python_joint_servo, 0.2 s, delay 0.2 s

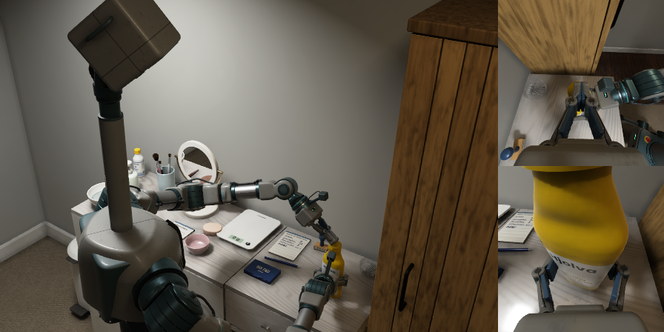R joints 42 10 -50 70 -146 26 2, 670 51 66, 70 58 -42, 64 -77 0, 72. L joints 63 30 -56 80 86 -53 151, 652 48 223, 38 -73 -57, -89 -46 0, 0. Torso joints 386. Base. Camera -223 -1070 1272, 40 77 -49, 89 -46 0
right.servo_j([0.726, 0.171, -0.872, 1.215, -2.557, 0.460, 0.036])
right.gripper.move(0.072)
left.servo_j([1.108, 0.524, -0.974, 1.395, 1.502, -0.920, 2.638])
left.gripper.move(0.000)
torso.move(0.386)
base.move(0.000, 0.000, 0.000)

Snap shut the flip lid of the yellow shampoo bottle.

right.servo_j([0.727, 0.170, -0.872, 1.214, -2.557, 0.461, 0.036])
right.gripper.move(0.067)
left.servo_j([1.113, 0.522, -0.973, 1.394, 1.501, -0.927, 2.644])
